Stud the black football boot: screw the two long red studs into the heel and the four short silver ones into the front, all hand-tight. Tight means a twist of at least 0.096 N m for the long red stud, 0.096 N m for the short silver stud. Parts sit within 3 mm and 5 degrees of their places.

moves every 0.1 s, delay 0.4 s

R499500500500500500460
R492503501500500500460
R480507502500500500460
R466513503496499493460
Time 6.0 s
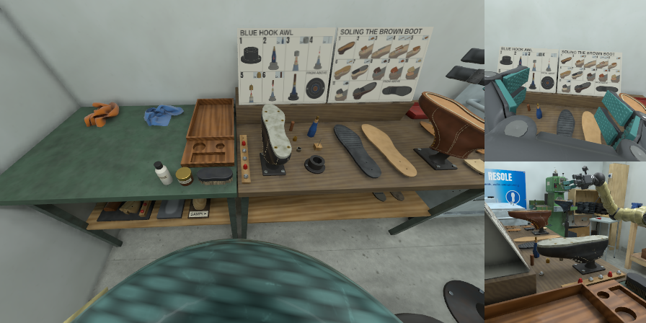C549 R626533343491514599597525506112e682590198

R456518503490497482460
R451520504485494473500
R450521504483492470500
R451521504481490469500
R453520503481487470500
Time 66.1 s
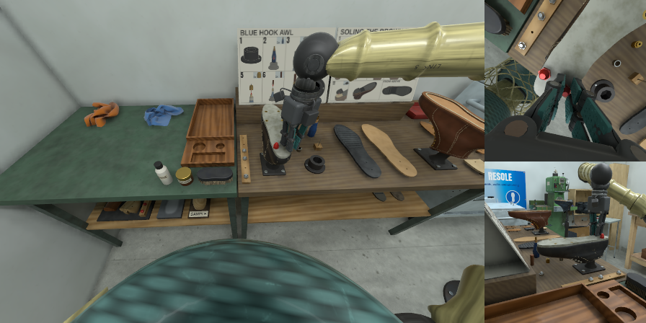C549 R538586347500600500594500535013e648515298

R500500500500553499500
R500500500500553500500
R500500500500545499500
R500500500499533499514e491485494
R500500500499518500509
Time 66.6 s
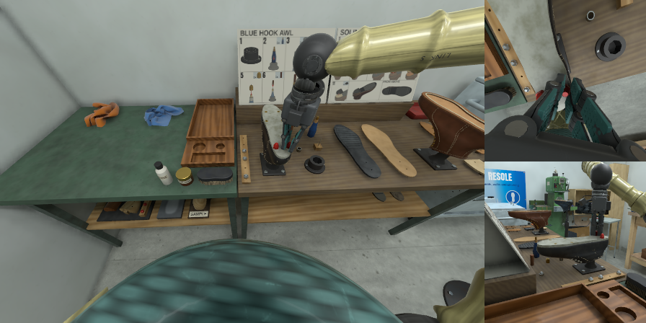C549 R538587347500600500581500441013e643504293

R500500500500506500500
R499499500
R499499500500497499500
R499497500500479500500
R499494500500457500500
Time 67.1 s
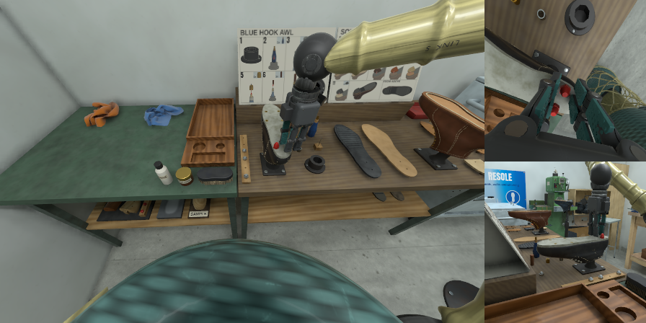C549 R538587347500600500523500403026e639495288

R500494500500447500500e514523510
R500497500500446500500e514525511
R500499500500446500500
R500500499500447500500
R499500500500448501500
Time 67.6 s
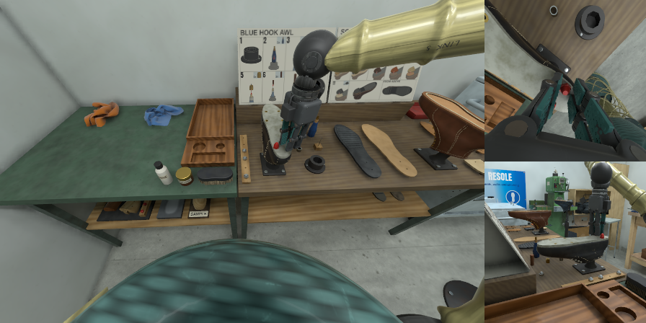C549 R538585347500600500551500414022e640498290

R499500500499448500500e508522512
R500501500500448500500
R500501500500448500500
R500500499500448500500
R499500500499448500500e505519509
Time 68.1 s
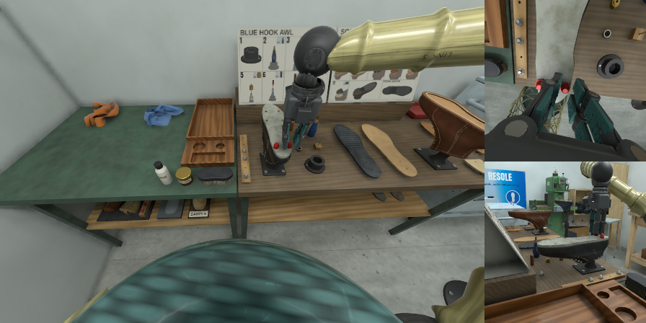C549 R538584347500600501600500499022e646510295

R499500500499448500500
R499500500500448500500
R500500500500448500500e504518508
R500500500500448500500
R500501501500448500500
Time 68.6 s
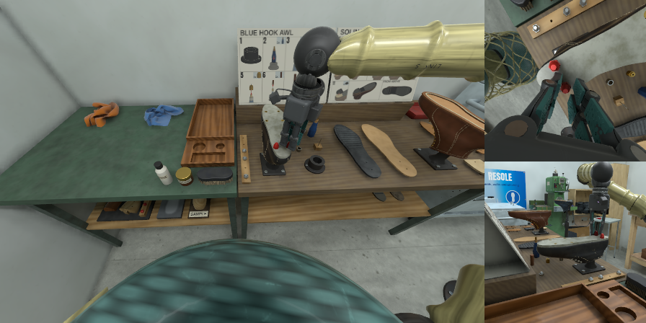C549 R538584347500600500555500583022e649521300

R499500500499448500500e503517508
R499500499499448500500
R500500500500448500500
R500500500500448500500
R499501500500448500500e500517508
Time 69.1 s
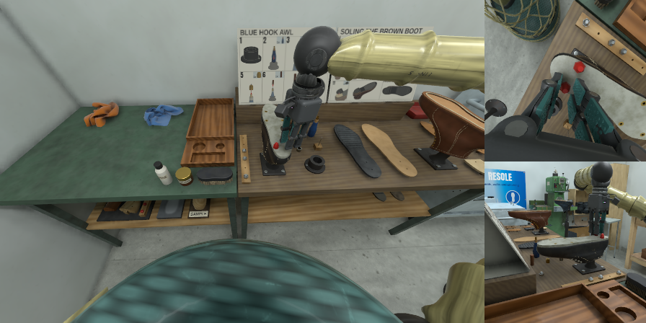C549 R538584347500600501469500595022e651530304

R499503500500448500500
R500504500500448500500
R500505500500448500500e500518507
R499504500499453500500e500517507
R499503500500461500478e499512505
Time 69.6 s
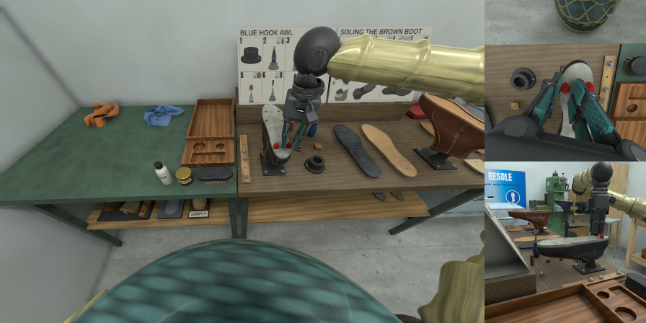C549 R538584347500600500401500516022e652539308

R500501500500477500500
R500500499500492500500
hold
hold
hold
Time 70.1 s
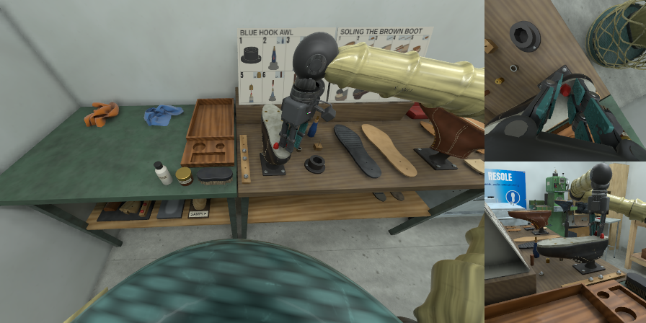C549 R538587346500600500426500432016e652547311

R500500500500523500500
R499500500500545500500
R499500500500552499500e500487496
R500500500500552500500
R500500500500552500500
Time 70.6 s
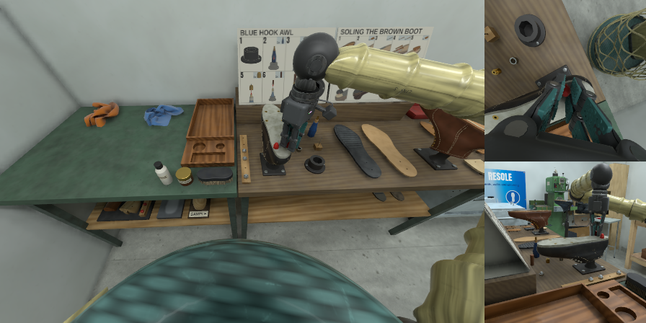C549 R538587347500600500428500430013e652548311

R500500500500553499500e499485495
R499500500500552499500
R499500500500552500500
R499500500500552500500e499486494
R500500500500552500500
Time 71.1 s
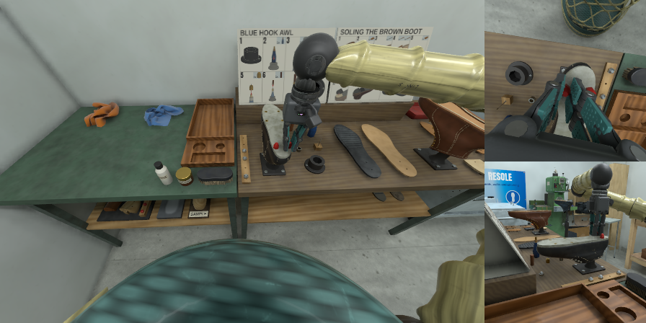C549 R538587347500600500402500521013e652540308

R500500500500552500500
R499500500500552499500e497485495
R499500500500553499500
R499500500500553500500
R500500500500552500500e497485493
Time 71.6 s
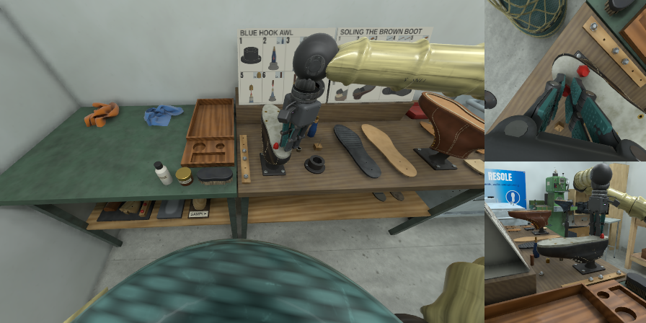C549 R538587347500600500465500594013e651532305

R500500500500552499500
R500500500500552499500
R499500500500552499500e495484494
R500500500500552499500
R500500500500552500500
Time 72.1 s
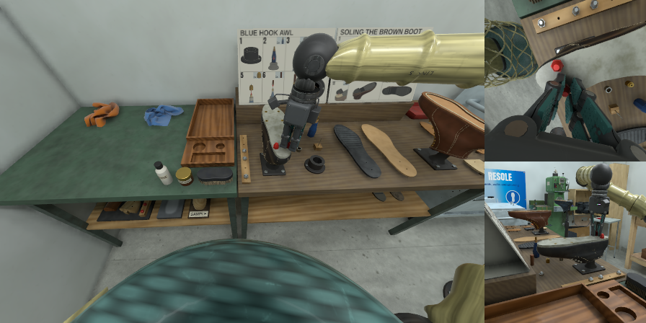C549 R538587347500600500551500586013e650523301

R500500500500552499500
R500500500500552499500e492481492
R500500500500552499500
R500500500500553499500
R500500500500554499500e489478491
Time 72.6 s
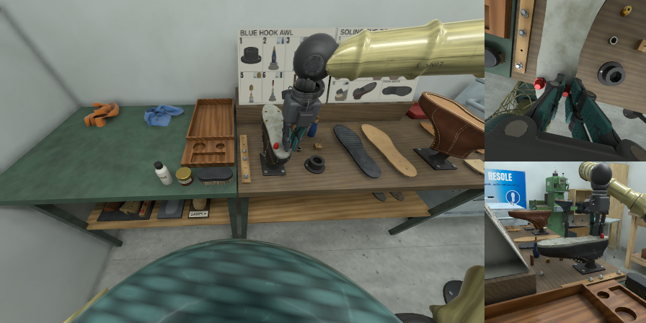C549 R538587347499600500600501503013e647514297

R500500500500548499500
R500500500500539499514
R500500500500524499509
hold
R500499500500501500500
